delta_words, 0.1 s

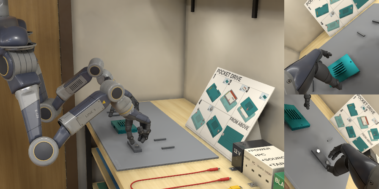R -18 523 1373, 0 100 0, 81 0 59, 24, tips 15 28 124, 24 66 125, 6 67 125, -10 40 66, -22 39 60. L -78 500 1634, 0 100 0, -96 0 -29, 96, tips 16 12 123, 23 -105 125, 6 -105 126, -10 -40 66, -21 -39 60. Base. Camera 575, 0 25 97, 100 0 0

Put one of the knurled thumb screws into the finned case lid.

R tipaway 0 open 1t500500500i500500500m500500500r500500500l500500500 L left 3 up 1 away 6 tipaway 0 close 6t500492501i500510501m500508499r500500500l500500500 B500500500
